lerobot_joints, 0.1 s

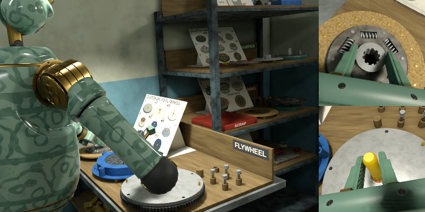R joints 24 43 -63 126 11 -87 -83, 435 -165 145, 82 4 -57, 4 -100 0, 25. L joints 36 51 -52 72 39 -27 -135, 595 432 74, 76 1 -65, 2 -100 0, 49. Torso joints 413. Base. Camera -384 -945 577, 72 67 -19, 67 -74 -7
{"right_j1.pos": 24.0, "right_j2.pos": 42.9, "right_j3.pos": -62.7, "right_j4.pos": 126.1, "right_j5.pos": 10.9, "right_j6.pos": -86.7, "right_j7.pos": -82.6, "right_grip.pos": 23, "left_j1.pos": 36.2, "left_j2.pos": 51.1, "left_j3.pos": -52.4, "left_j4.pos": 72.0, "left_j5.pos": 38.6, "left_j6.pos": -27.4, "left_j7.pos": -135.1, "left_grip.pos": 45, "t1.pos": 412.8, "forward.pos": 0.0, "left.pos": 0.0, "turn_left.pos": 0.0}

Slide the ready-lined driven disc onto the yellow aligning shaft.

{"right_j1.pos": 24.0, "right_j2.pos": 42.8, "right_j3.pos": -62.8, "right_j4.pos": 125.7, "right_j5.pos": 10.6, "right_j6.pos": -86.3, "right_j7.pos": -82.6, "right_grip.pos": 41, "left_j1.pos": 36.3, "left_j2.pos": 51.1, "left_j3.pos": -52.5, "left_j4.pos": 71.9, "left_j5.pos": 38.7, "left_j6.pos": -27.5, "left_j7.pos": -135.2, "left_grip.pos": 35, "t1.pos": 412.6, "forward.pos": 0.0, "left.pos": 0.0, "turn_left.pos": 0.0}
